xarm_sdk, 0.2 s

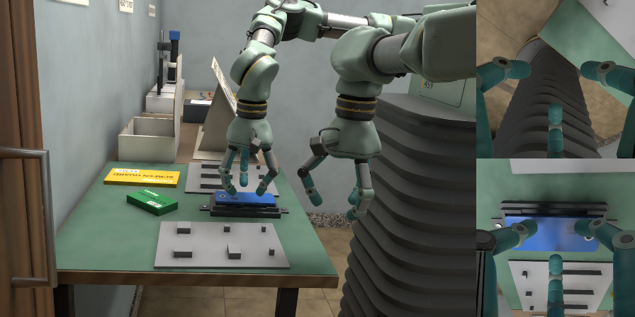R 495 25 921, -1 -2 -100, 87 -49 0, 48, tips 0 -31 147, 28 16 147, -28 16 147. L 359 217 967, 0 0 -100, 94 -34 0, 60, tips 0 38 140, 33 -19 140, -33 -19 140. Base. Camera 599 846 1235, -10 -95 -29, -99 8 7
right.set_servo_cartesian([495.0, 25.3, 921.4, 179.7, 1.2, 60.5])
right.set_gripper_position(286)
right.move_thumb(0.0, -31.4, 146.7)
right.move_index(27.6, 16.3, 147.0)
right.move_middle(-27.8, 16.2, 147.0)
left.set_servo_cartesian([359.2, 216.6, 966.5, -179.9, -0.2, 69.9])
left.set_gripper_position(358)
left.move_thumb(0.0, 37.7, 139.6)
left.move_index(32.9, -18.8, 139.7)
left.move_middle(-32.8, -19.3, 139.8)
base.move(0.0, 0.0, 0.0)

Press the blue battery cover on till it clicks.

right.set_servo_cartesian([494.6, 21.9, 926.4, 179.7, 1.0, 60.5])
right.set_gripper_position(248)
right.move_thumb(0.0, -27.3, 146.2)
right.move_index(23.0, 13.2, 145.5)
right.move_middle(-22.7, 13.1, 145.6)
left.set_gripper_position(354)
left.move_thumb(0.0, 37.2, 139.1)
left.move_index(32.8, -18.8, 139.8)
left.move_middle(-32.8, -19.4, 139.9)
base.move(0.0, -0.1, 0.0)
